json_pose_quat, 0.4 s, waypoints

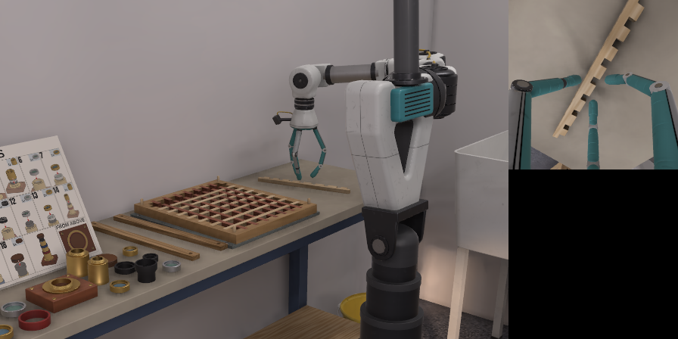R 571 -401 38, 0 -1 -100, 25 -97 0, 42, tips 0 -28 199, 24 14 199, -24 14 199. Base. Camera -865 1458 689, 64 -72 -26, -75 -66 0
{"arm": {"position": [0.571, -0.401, 0.038], "rotation": [0.002, 0.992, 0.128, -0.002], "gripper": 0.042, "thumb": [0.000, -0.028, 0.199], "index": [0.024, 0.014, 0.199], "middle": [-0.024, 0.014, 0.199]}, "base": [0.000, 0.000, 0.000]}

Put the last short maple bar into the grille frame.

{"arm": {"position": [0.575, -0.402, 0.011], "rotation": [0.001, 0.991, 0.133, 0.000]}}
